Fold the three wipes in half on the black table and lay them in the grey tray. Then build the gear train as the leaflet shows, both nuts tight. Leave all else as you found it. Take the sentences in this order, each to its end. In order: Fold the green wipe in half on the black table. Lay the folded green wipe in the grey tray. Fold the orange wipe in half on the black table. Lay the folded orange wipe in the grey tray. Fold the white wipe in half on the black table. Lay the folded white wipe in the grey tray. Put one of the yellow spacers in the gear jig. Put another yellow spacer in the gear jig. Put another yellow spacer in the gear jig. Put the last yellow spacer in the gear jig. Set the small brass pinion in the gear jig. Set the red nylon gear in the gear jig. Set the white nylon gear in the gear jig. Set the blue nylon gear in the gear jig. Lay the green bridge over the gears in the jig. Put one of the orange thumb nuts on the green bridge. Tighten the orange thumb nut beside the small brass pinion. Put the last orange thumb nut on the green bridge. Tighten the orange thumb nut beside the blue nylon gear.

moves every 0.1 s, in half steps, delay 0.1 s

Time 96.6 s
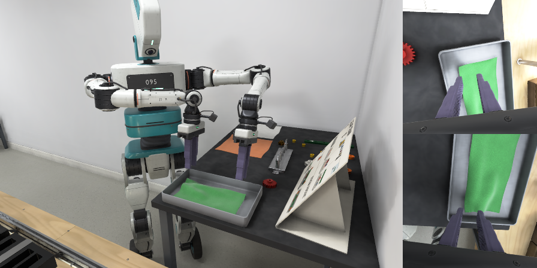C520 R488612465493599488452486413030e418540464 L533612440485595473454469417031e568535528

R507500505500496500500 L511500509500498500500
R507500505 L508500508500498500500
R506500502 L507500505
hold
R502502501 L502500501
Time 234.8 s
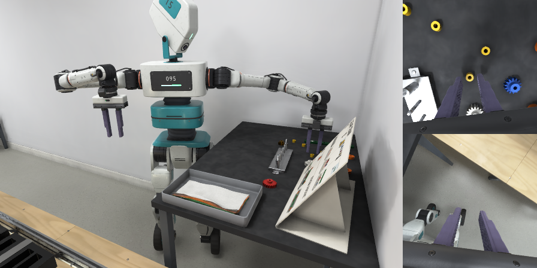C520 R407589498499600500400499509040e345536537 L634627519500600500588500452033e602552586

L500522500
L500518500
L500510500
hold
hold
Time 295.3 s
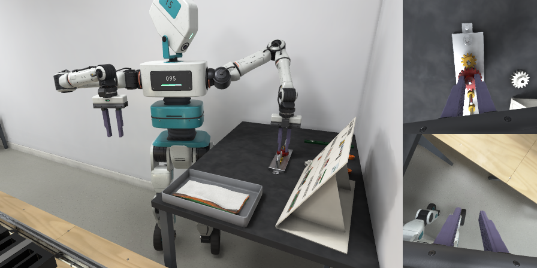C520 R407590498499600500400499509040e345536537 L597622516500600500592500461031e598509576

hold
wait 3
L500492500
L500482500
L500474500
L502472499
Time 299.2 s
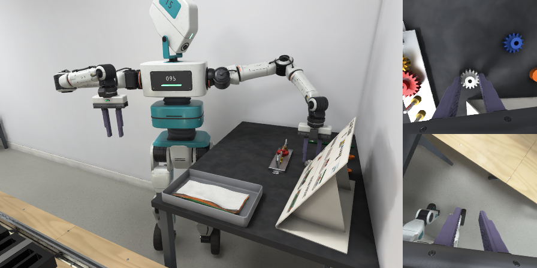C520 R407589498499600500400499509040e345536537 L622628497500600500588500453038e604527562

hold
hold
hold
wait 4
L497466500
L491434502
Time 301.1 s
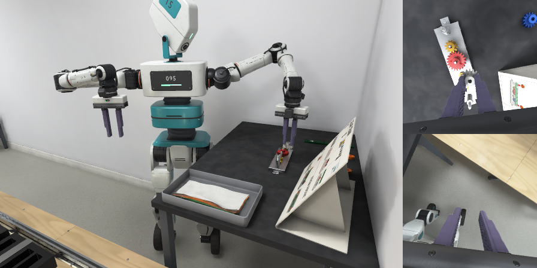C520 R407589498499600500400499509040e345536537 L596608505501600500580499439020e600512574

L481502504
L494500502501500502500
hold
hold
L500510500
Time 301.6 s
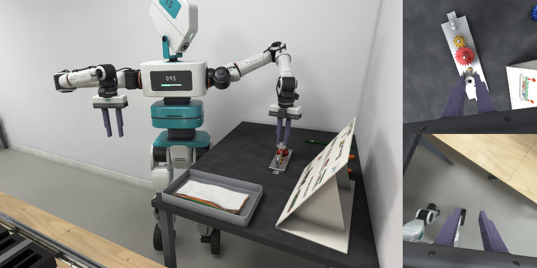C520 R407589498499600500400499509040e345536537 L591608506500600500579500438020e599511575

L500518500
L502518499
L502514499
L500514500
L500514500
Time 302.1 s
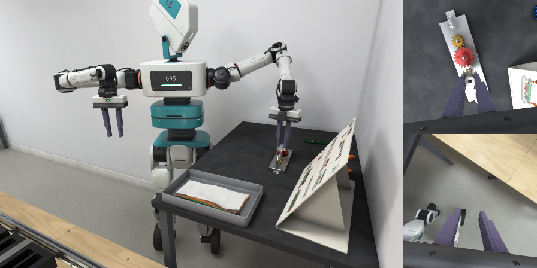C520 R407589498499600500400499509040e345536537 L591612506500600500579500438020e600512573

L500512500
L500510500
hold
hold
hold
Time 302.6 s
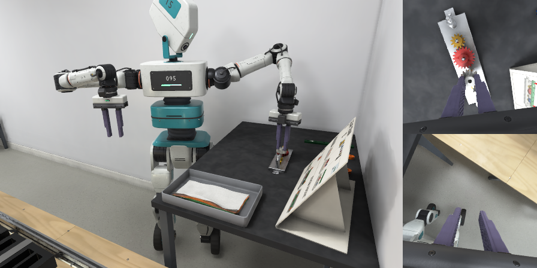C520 R407589498499600500400499509040e345536537 L591615506500600500579500438020e600513572

L500512500
L500524500
L500522500
L500514500
L500508500
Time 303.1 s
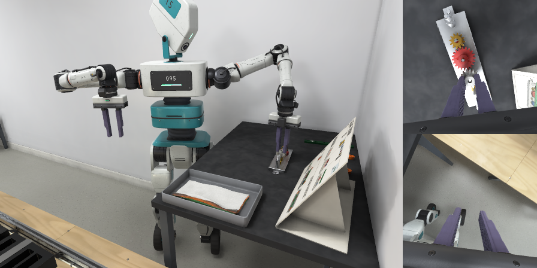C520 R407589498499600500400499509040e345536537 L591618506500600500579500438020e601514571

L500506500
L500508500
L500510500
L500510500
L500510500
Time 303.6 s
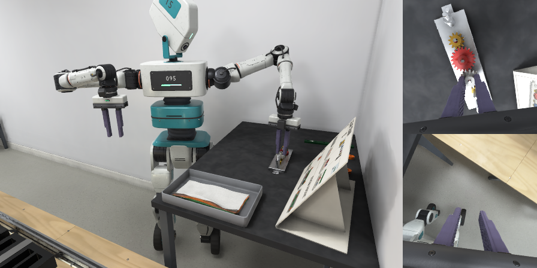C520 R407589498499600500400499509040e345536537 L591621506500600500579500438020e601515570

hold
L500502500
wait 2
L500500500500500500515
L500500500500500500512
hold
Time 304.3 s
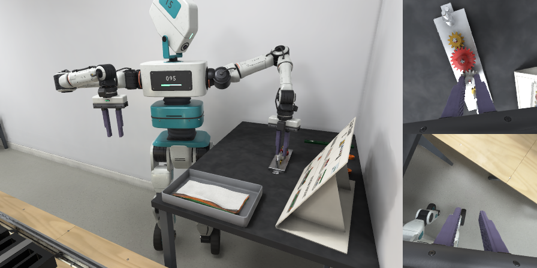C520 R407589498499600500400499509040e345536537 L591622506500600500579500438020e601516570

hold
hold
hold
hold
L500476500
L504452499500502500500
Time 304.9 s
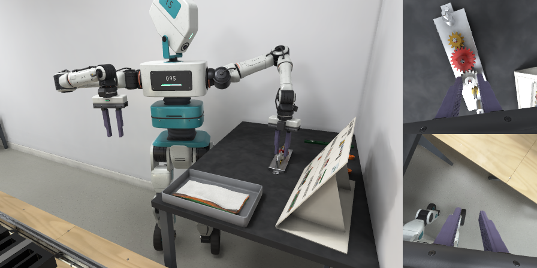C520 R407589498499600500400499509040e345536537 L591621506500600500579500438032e601516570

L523450498500516500500
L545462497500530500500
L555480497500536500500
L556494498500536500506
L554500502500534500500
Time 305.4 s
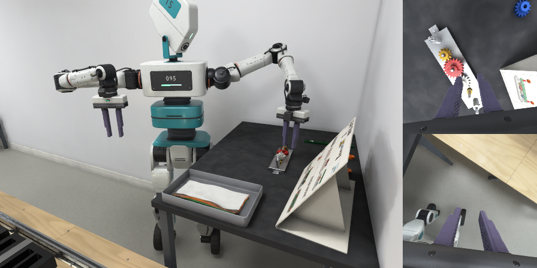C520 R407589498499600500400499509040e345536537 L601612505500600500563500423032e600513574

L554502502502532499500
L552502503502532499500
L552502503500532500500
L551500502499530498500
L551500502499530498500e506518498
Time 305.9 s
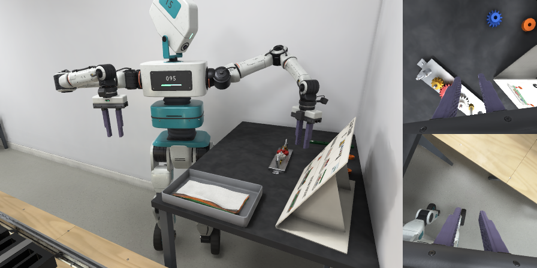C520 R407589498499600500400499509040e345536537 L615612506499600500537500407038e601515574

L552502499500530500500
L550502497500528500500
L549502496502528499500
L550504493500530497500
L552506489499532498500
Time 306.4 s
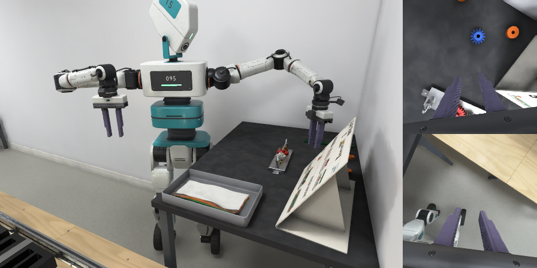C520 R407589498499600500400499509040e345536537 L628612505499600500513500401038e603520572

L552508489500530500500
L550508490500528500500
L547510490500528497500
L542512489500524497500
L537512490499518498500
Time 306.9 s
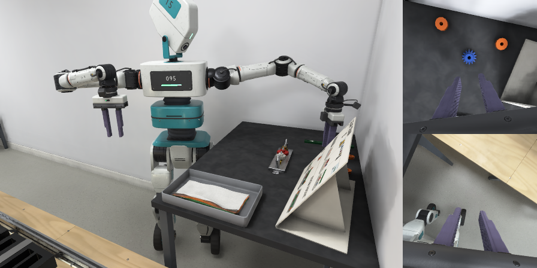C520 R407589498499600500400499509040e345536537 L642615502500600500482500402038e604528565

L533514490499512498500
L527516492502510499500
L522520493502508499500
L520520493499504498500
L512512496499502498500
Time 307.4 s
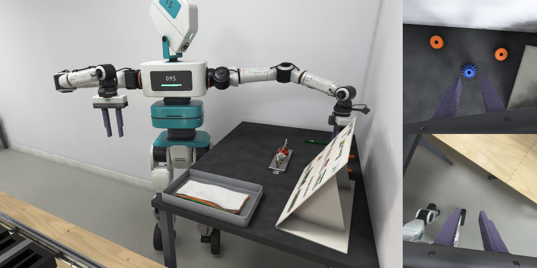C520 R407589498499600500400499509040e345536537 L650619500499600500472500404038e605535558

hold
hold
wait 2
L500512500
L500522500
L500524500
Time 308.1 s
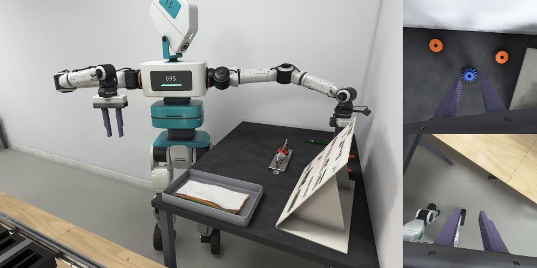C520 R407589498499600500400499509040e345536537 L651620500500600500472500404038e605536556

L501522502
L501520502
L500516500
L499514498
L500512500
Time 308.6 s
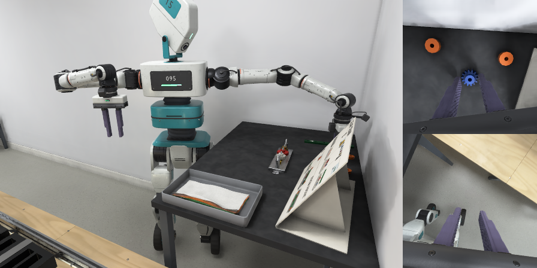C520 R407589498499600500400499509040e345536537 L651627500500600500472500404038e605538555

L500508500
hold
hold
hold
L500498500500500500462
hold
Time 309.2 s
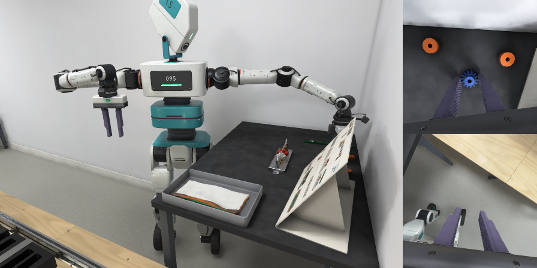C520 R407589498499600500400499509040e345536537 L651629500500600500472500404038e605539555

L500500500
hold
hold
hold
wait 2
L494472502500498500500
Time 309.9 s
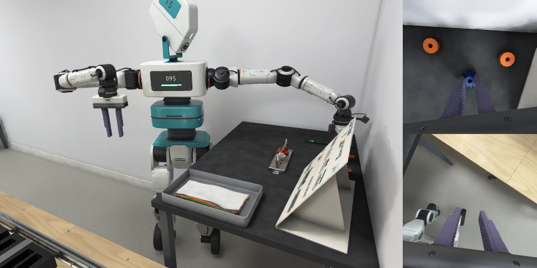C520 R407589498499600500400499509040e345536537 L651628500500600500472500404020e605539555

L486444505500494500500
L473436510500486500500
L456446515500478500500
L442458519500470503500
L432468519500464503500e493460548
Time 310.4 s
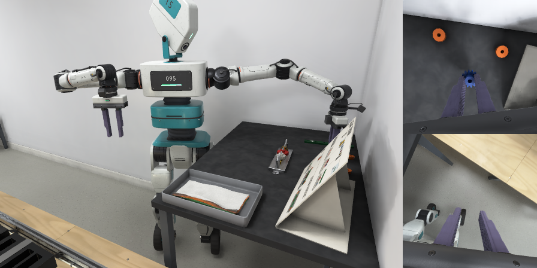C520 R407589498499600500400499509040e345536537 L645616502501600500482500402020e605529562

L431476511501464502500e492468539
L434482505501466502500
L434486499500468503500
L432488493500468503500
L432488489500466503500
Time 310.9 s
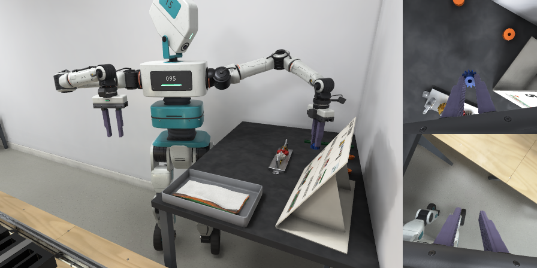C520 R407589498499600500400499509040e345536537 L627610504501600500514500401020e602520572

L433490487500466500500
L436494488500468500500
L437496489498470501500
L437498489500470503500
L440500490501470502500
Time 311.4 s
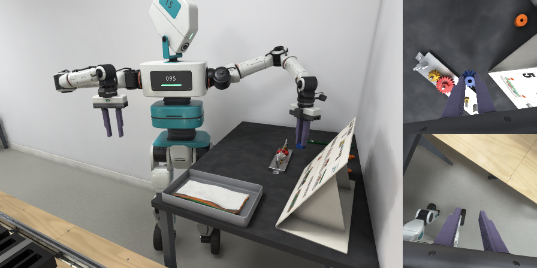C520 R407589498499600500400499509040e345536537 L611608502501600500541500409020e601516572

L442502489501470502500
L443502490500472500500
L446500491498478501500
L453500490498486501500
L460502493501492502500
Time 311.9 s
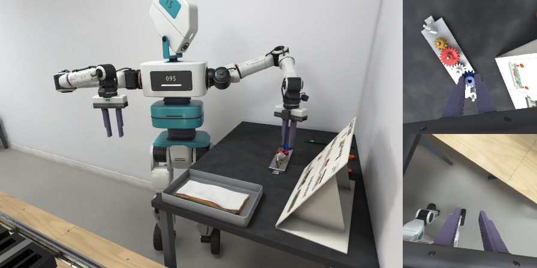C520 R407589498499600500400499509040e345536537 L593608499500600500565500424020e601516570

L469504496
L483502498
L494502499
hold
hold
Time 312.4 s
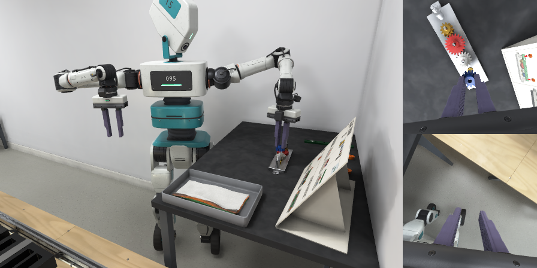C520 R407589498499600500400499509040e345536537 L586608498500600500568501426020e602518567

L500508500
L500514500
L502518499
L502516499
L500514500
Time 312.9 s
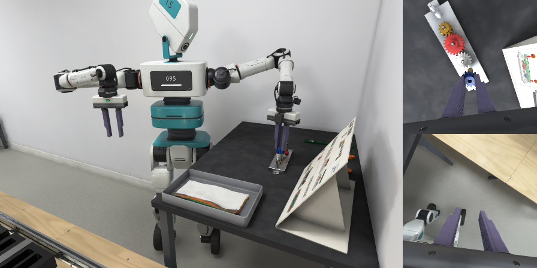C520 R407589498499600500400499509040e345536537 L587611498500600501568501426020e602519566

L500512500499500498500
L500512500
L500510500
L500506500
hold
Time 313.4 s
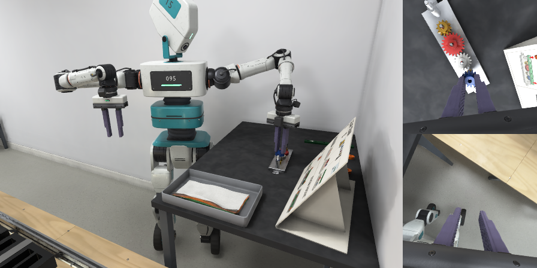C520 R407589498499600500400499509040e345536537 L587615498500600500568500426020e603519566

hold
L500512500
L500524500
L500522500
L500514500
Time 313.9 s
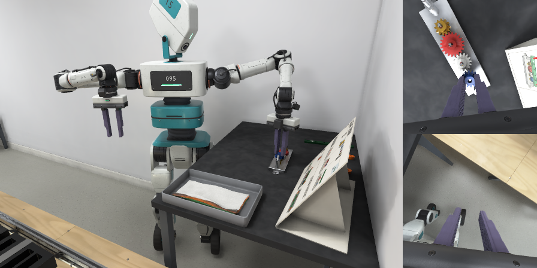C520 R407589498499600500400499509040e345536537 L587617498500600500567500426020e603521565

L500508500
L500506500
L500508500
L500510500
L500510500
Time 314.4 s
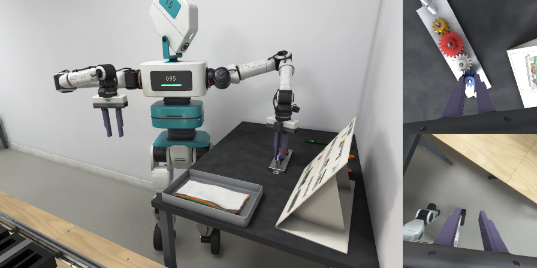C520 R407589498499600500400499509040e345536537 L587620498500600500568500426020e603521564

L500510500
hold
L500502500
hold
hold
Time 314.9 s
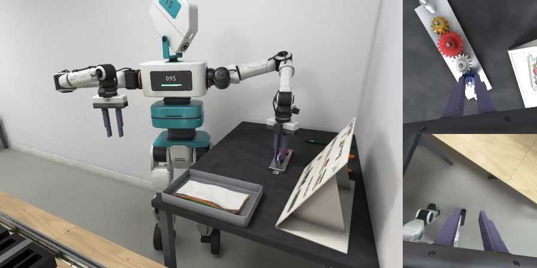C520 R407589498499600500400499509040e345536537 L587622498500600500568500426020e603522563

L500500500500500500514
L500500500500500500510
hold
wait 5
L500470500
L504440502500498500506e496484525
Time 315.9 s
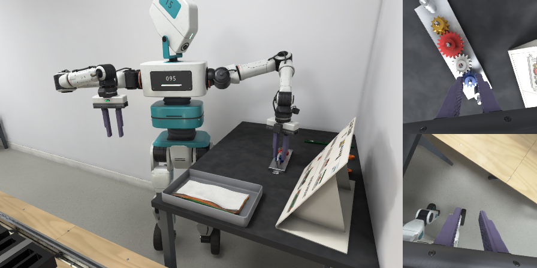C520 R407589498499600500400499509040e345536537 L587622498500600500568500426030e603522563

L524436509500486500500e492474533
L544452519500474500500
L554474525501468502500
L553490528501468502506
L553498531500468500500
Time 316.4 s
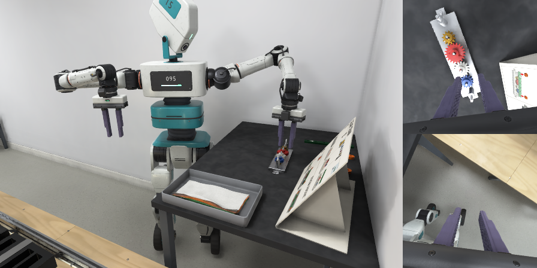C520 R407589498499600500400499509040e345536537 L595609501500600500579500438036e601515571

L552500533499466498500
L550498537500466500500
L550498537500468500500
L552500539502468499500
L552500539502466499508
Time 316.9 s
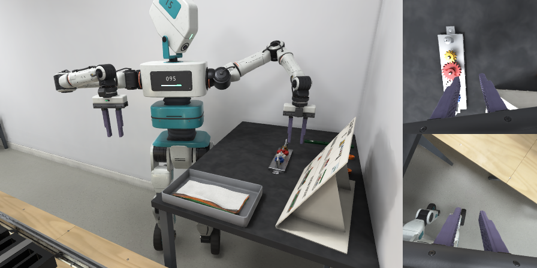C520 R407589498499600500400499509040e345536537 L609608510500600500594500466042e598509578

L549500539500468500500
L549500539500468500500
L548500537500468500500
L548498537502468499500
L545500537502468499500
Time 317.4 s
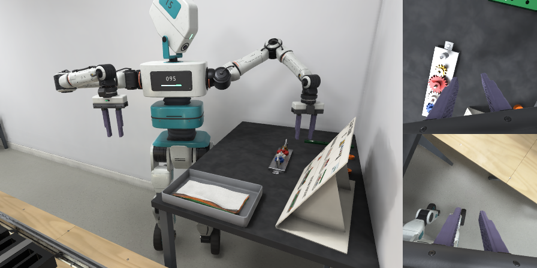C520 R407589498499600500400499509040e345536537 L622608521499600500600501496050e596507582

L544500535500468500500
L544500532499468498500
L544500532500468497500
L544502532502468499500
L544504532500466500500e505510504
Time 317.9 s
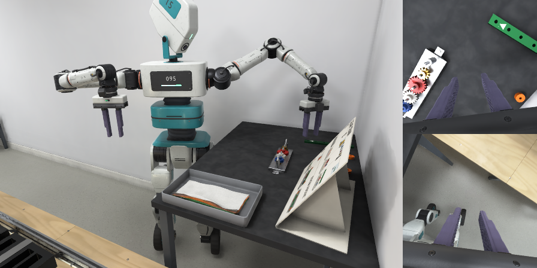C520 R407589498499600500400499509040e345536537 L635608530500600500596500527050e595506584

L543506530500466500500e505512504
L541506532500466500500
L540508530500466500500
L540508530502466499500
L540510530502466499500
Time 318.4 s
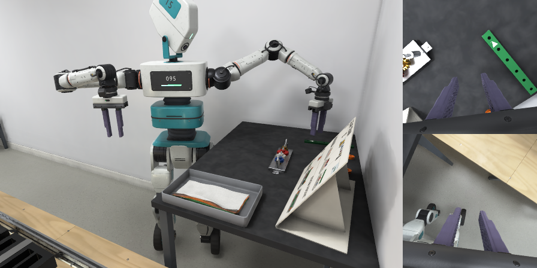C520 R407590498499600500400499509040e345536537 L646610539499600500583501556050e596509584

L540510530499468498500
L538510527499470498500
L536510525502472499500
L535512524502474499500
L534514522500476500500
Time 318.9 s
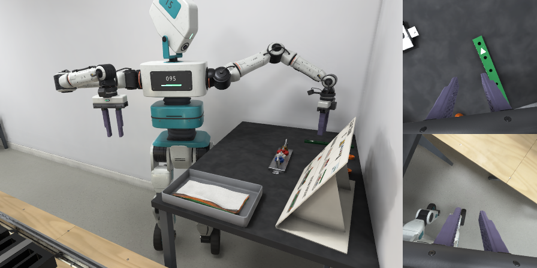C520 R407589498499600500400499509040e345536537 L656612546500600500564500577050e599513582

L532514523500480500500
L530514520502482499500
L529516516502484499500
L528520514500488500500
L525524514499490498500
